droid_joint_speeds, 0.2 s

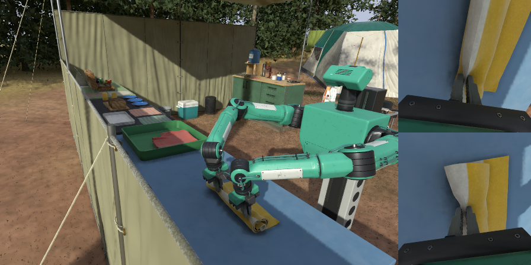R joints 101 16 -117 61 -59 86 -52, 697 -132 53, -25 1 -97, -97 0 25, 8. L joints 97 8 -111 53 117 -90 -50, 702 62 53, -26 1 -97, -97 1 26, 7. Torso joints 505. Base. Camera 1278 626 670, -49 -80 -34, -86 51 3

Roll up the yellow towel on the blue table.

[0.26, 0.22, -0.07, 0.62, -0.36, -0.56, 0.39, 0.96, 0.31, 0.23, -0.19, 0.70, -0.23, 0.63, 0.38, 0.96, -0.003, 0.000, 0.000, 0.00]
